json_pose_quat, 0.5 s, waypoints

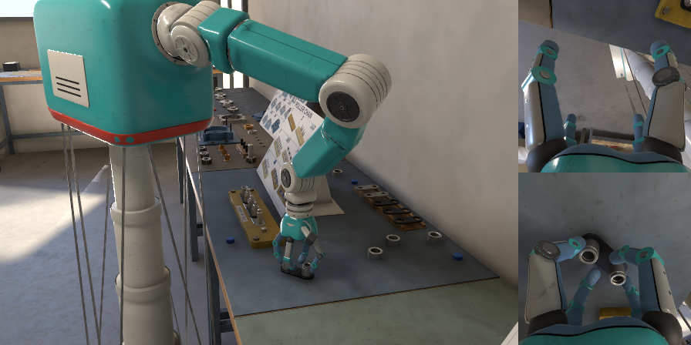R 187 -391 30, -1 0 -100, -25 97 0, 67, tips 0 -39 123, 17 0 118, 0 42 123, -17 0 119. L 323 227 222, -1 0 -100, 50 -87 -1, 126, tips 0 73 123, 73 0 123, 0 -73 123, -73 0 123. Base. Camera -523 -1038 597, 64 69 -34, 74 -68 -1
{"right": {"position": [0.187, -0.391, 0.030], "rotation": [0.006, 0.127, -0.992, 0.001], "gripper": 0.067, "thumb": [0.000, -0.039, 0.123], "index": [0.017, 0.000, 0.118], "middle": [0.000, 0.042, 0.123], "ring": [-0.017, 0.000, 0.119]}, "left": {"position": [0.323, 0.227, 0.222], "rotation": [0.002, -0.966, -0.257, 0.004], "gripper": 0.126, "thumb": [0.000, 0.073, 0.123], "index": [0.073, 0.000, 0.123], "middle": [0.000, -0.073, 0.123], "ring": [-0.073, 0.000, 0.123]}, "base": [0.000, 0.000, 0.000]}

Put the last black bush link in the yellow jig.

{"right": {"position": [0.223, -0.328, 0.091], "rotation": [0.003, 0.016, -1.000, 0.004], "gripper": 0.053, "thumb": [0.000, -0.022, 0.119], "middle": [0.000, 0.017, 0.117], "ring": [-0.017, 0.000, 0.118]}}
